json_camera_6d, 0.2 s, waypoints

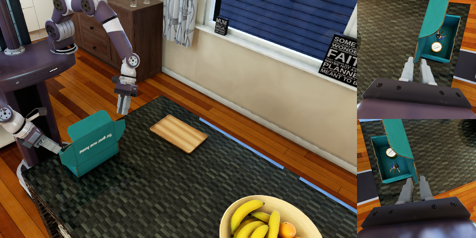R -458 107 1060, 51 54 67, 63 30 -72, 20. L -246 -33 1251, -18 98 9, -81 -20 55, 20. Base. Camera 989, 6 -77 -64
{"right": {"position": [-0.458, 0.107, 1.060], "rotation": [0.590, -0.787, 0.183, 0.626, 0.302, -0.719], "gripper": 0.020}, "left": {"position": [-0.246, -0.033, 1.251], "rotation": [-0.559, -0.030, -0.829, -0.809, -0.201, 0.553], "gripper": 0.020}, "base": [0.000, 0.000, 0.000]}

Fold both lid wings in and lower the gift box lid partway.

{"right": {"position": [-0.458, 0.106, 1.060], "rotation": [0.589, -0.787, 0.183, 0.626, 0.302, -0.719], "gripper": 0.020}, "left": {"position": [-0.245, -0.032, 1.251], "rotation": [-0.559, -0.031, -0.829, -0.809, -0.198, 0.553], "gripper": 0.020}, "base": [0.000, 0.000, 0.000]}
